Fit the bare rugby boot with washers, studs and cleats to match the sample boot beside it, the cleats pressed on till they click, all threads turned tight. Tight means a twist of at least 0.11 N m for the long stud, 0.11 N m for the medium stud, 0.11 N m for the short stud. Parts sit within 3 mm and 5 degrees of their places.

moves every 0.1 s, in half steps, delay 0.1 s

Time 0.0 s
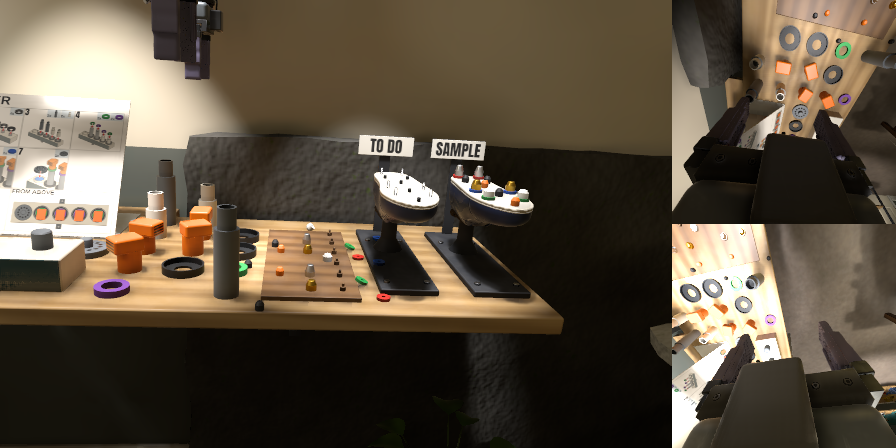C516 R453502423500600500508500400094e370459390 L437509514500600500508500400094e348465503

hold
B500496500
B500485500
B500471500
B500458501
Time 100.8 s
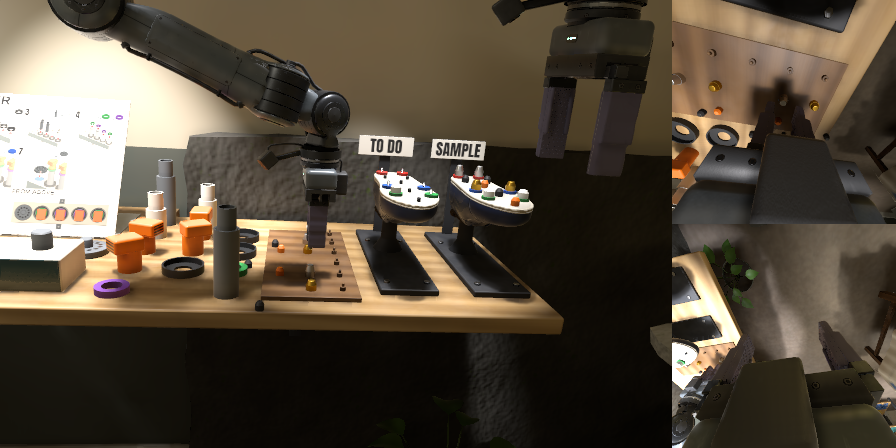C516 R564521383500600500507500400094e480478350 L499573465500600500511500401027e418484447

L494526500500472500500e510500493
L497518500e503502511
L499510501
L501504499500500500500
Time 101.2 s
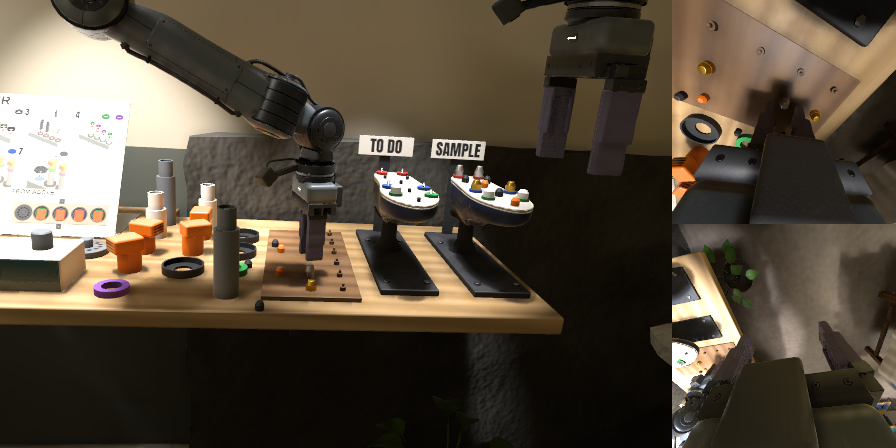C516 R564521383500600500507500400094e480478350 L497579465500600500534500406027e420483444

hold
hold
hold
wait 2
L500508500
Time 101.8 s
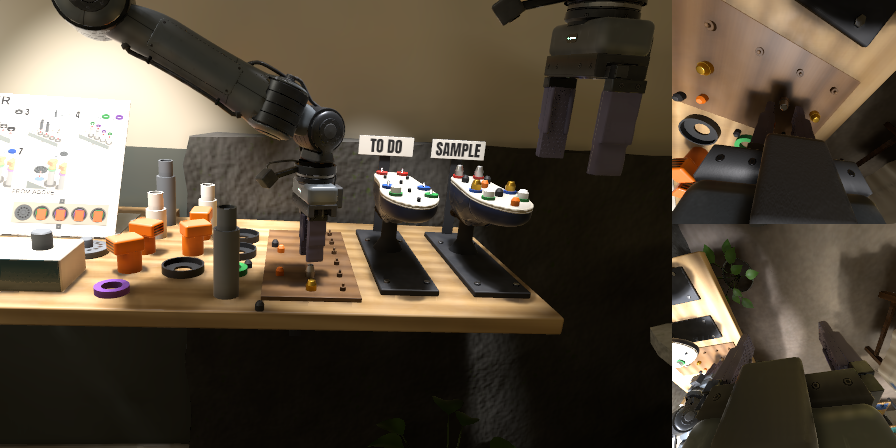C516 R564521383500600500507500400094e480478350 L497579464500600500534500406027e420483444

L500518500500502500500
L500524500
L500524500
L500522500
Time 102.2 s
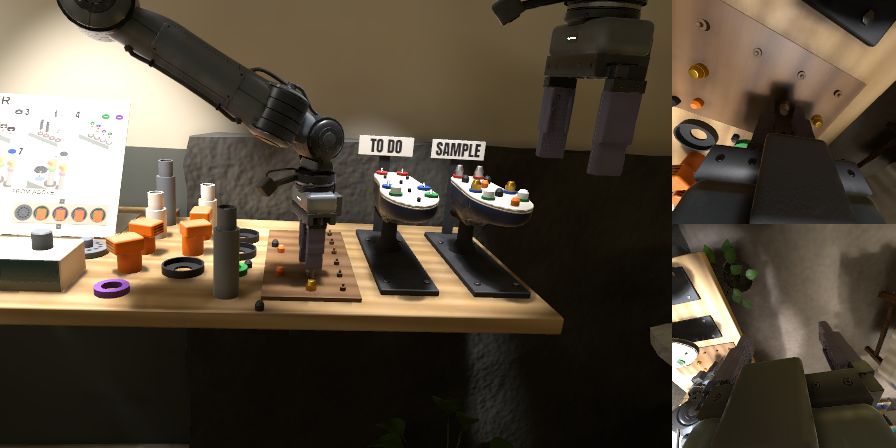C516 R564521383500600500507500400094e480478350 L497583465500600500534500406027e421484444

L500516500
L500510500
L500506500
hold
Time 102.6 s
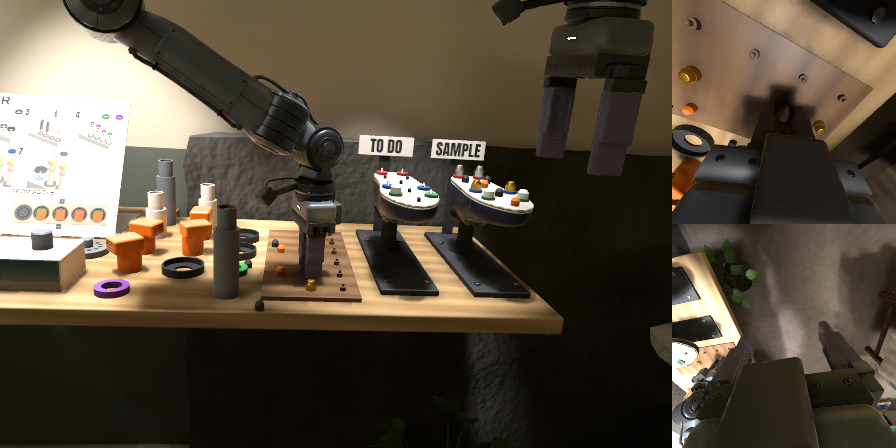C516 R564521383500600500507500400094e480478350 L497587465500600500534500406027e423484444

hold
L500500500500500500483
hold
hold
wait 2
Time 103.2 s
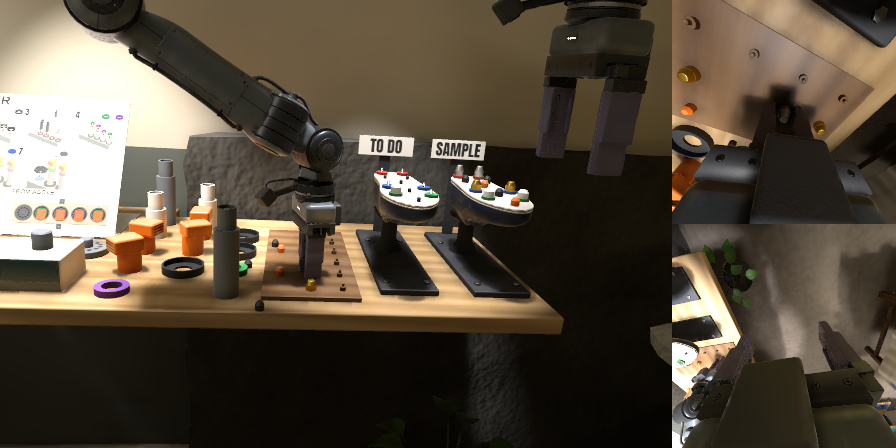C516 R564521383500600500507500400094e480478350 L497587465500600500534500406017e424484444

hold
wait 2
L501486501
L504468504500498500500
L514450517500482500500
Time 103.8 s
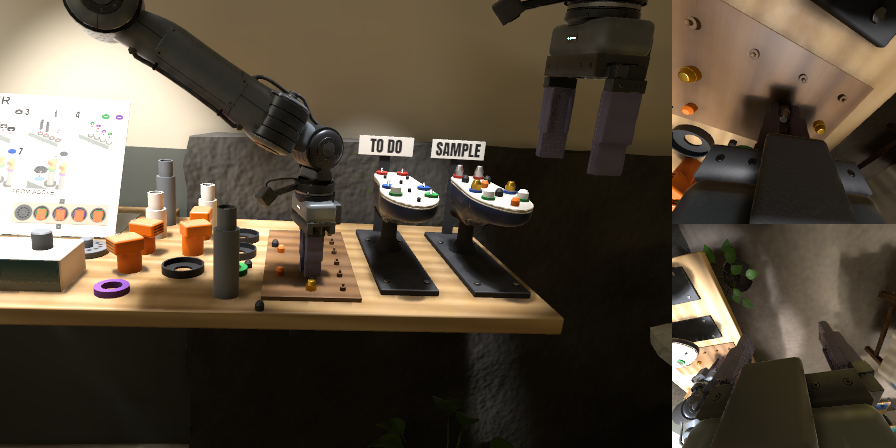C516 R564521383500600500507500400094e480478350 L497586465500600500534500406016e423484444

L525434531500462500500
L537428540500444500500
L539432545500432500500
L539436545499426501500
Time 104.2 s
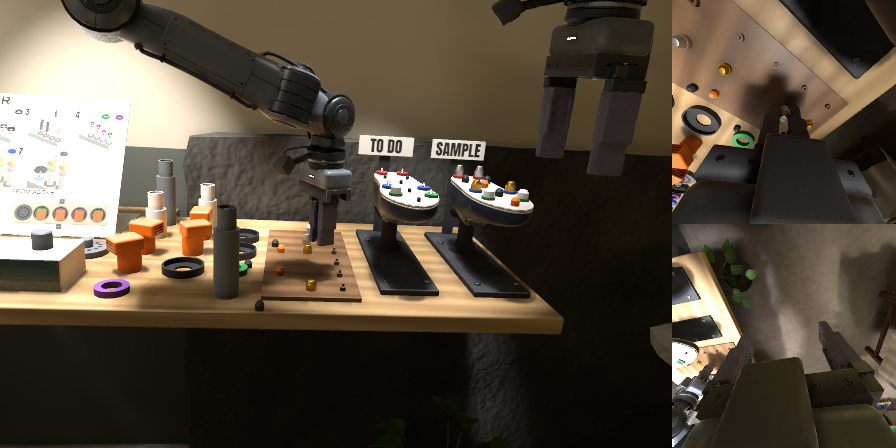C516 R564521383500600500507500400094e480478350 L502572471501600500557500418016e424484444

L539440545500422503500
L539442545501420501500
L538444544500420500500
L537448543500420500500
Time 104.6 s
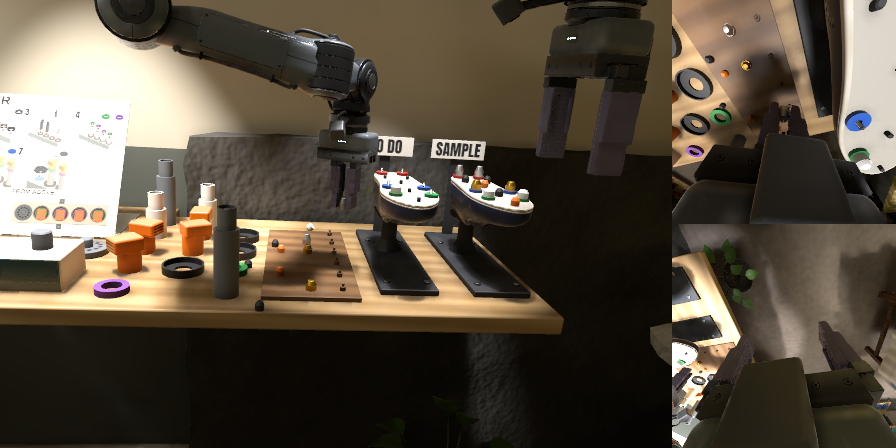C516 R564521383500600500507500400094e480478350 L511558481500600500594500465016e433486450

L538450544500420500500
L539452548500420500500
L544454550499420501500e545492571
L548458554499420501500e545490560
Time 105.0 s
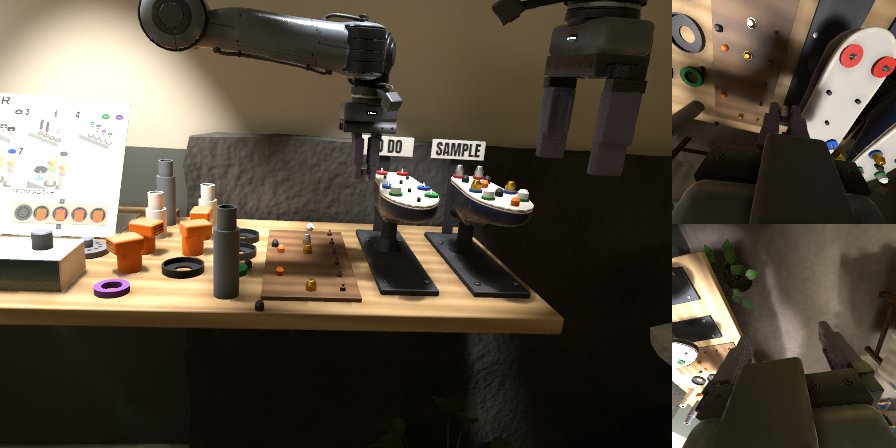C516 R564521383500600500507500400094e480478350 L520547491501600500596499526016e444486464

L549464558500422500500e552486544
L552474561500426500500e561484527
L552482561500432500500e569480516
L548490554501446499500e569478507
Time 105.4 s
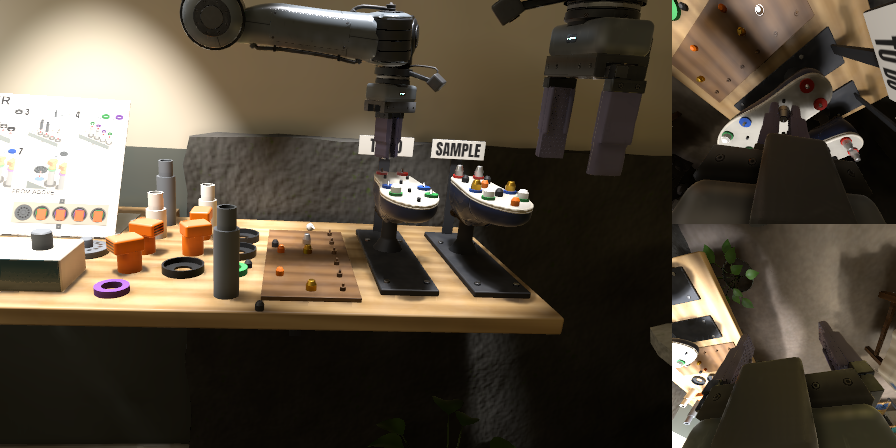C516 R564521383500600500507500400094e480478350 L531539503500600499565501576016e456483474

L541498544501460499500e561478499
L524508527500476500500
L510512513501488501500
L501510501
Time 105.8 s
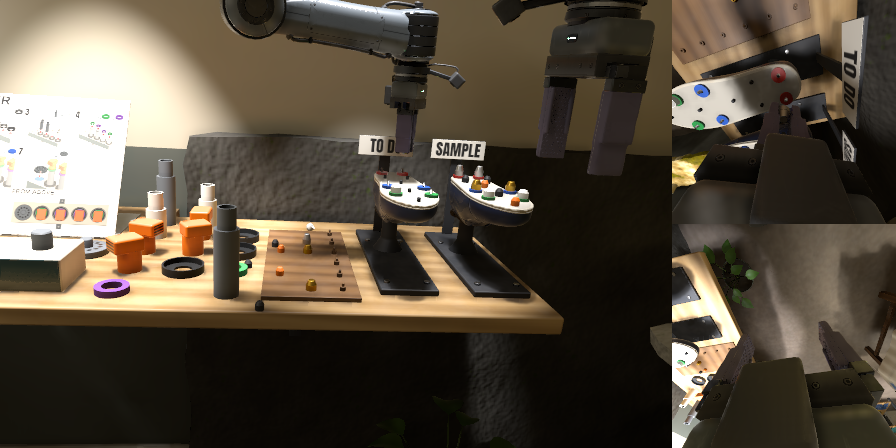C516 R564521383500600500507500400094e480478350 L540538513500600499537501593016e469479474

L500504500
hold
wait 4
L500502500
L499506499499500499500
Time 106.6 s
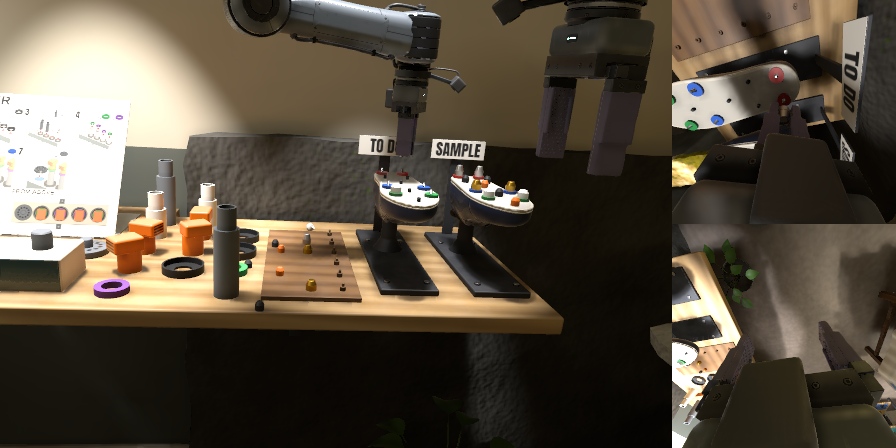C516 R564521383500600500507500400094e480478350 L540539513500600500535500594016e470479473

L499508499
L499510499
L500510500
L501510501
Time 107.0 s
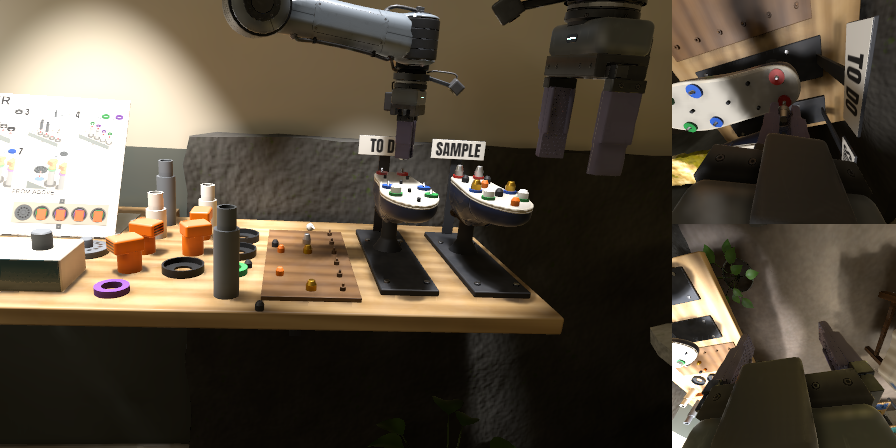C516 R564521383500600500507500400094e480478350 L540541513500600499535500594016e471479471

L500510500
L499510499
L500510500
L500510500
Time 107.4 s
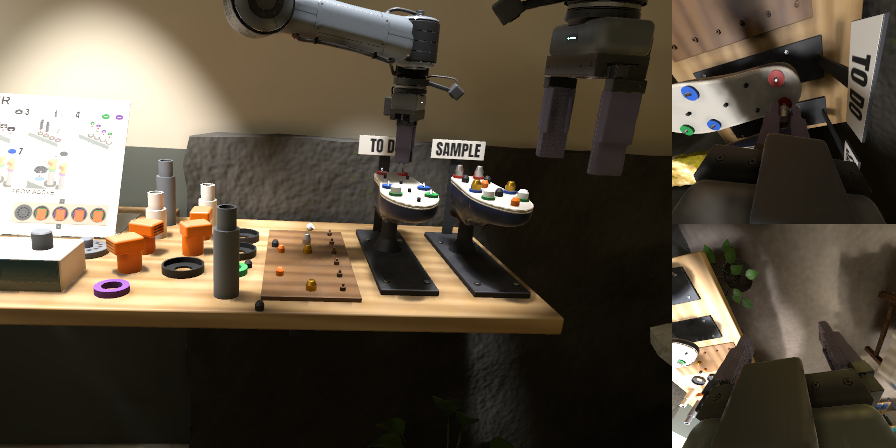C516 R564521383500600500507500400094e480478350 L540543513500600499535500594016e472478470

L500510500
L499510501
L500510500
L500510500
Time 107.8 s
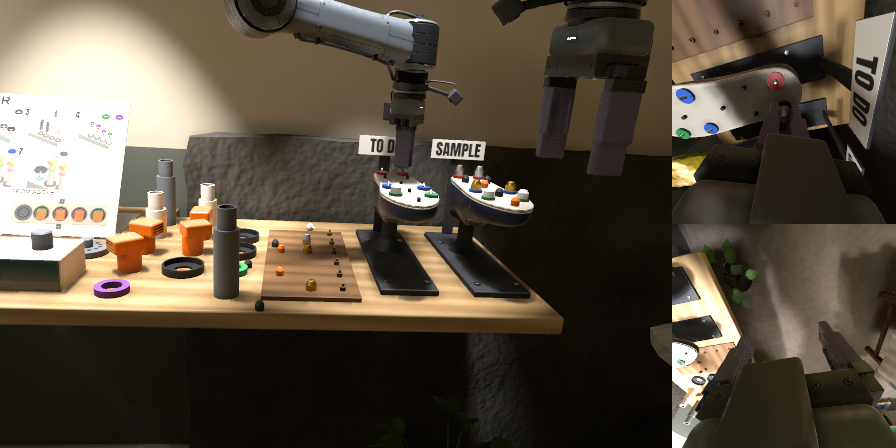C516 R564521383500600500507500400094e480478350 L540546513500600500535500594016e472478468

L500508500
L500508500
L500510500
L500500500
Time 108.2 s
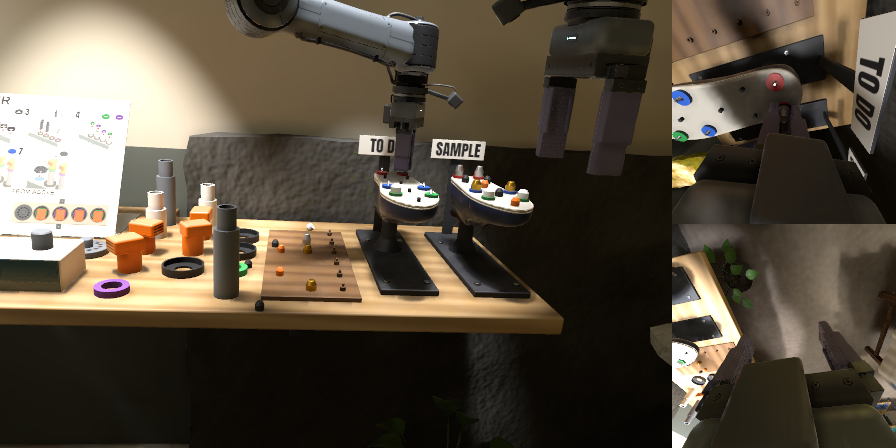C516 R564521383500600500507500400094e480478350 L540547513500600499535500594016e473478467

hold
hold
hold
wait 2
L500500500501532499500
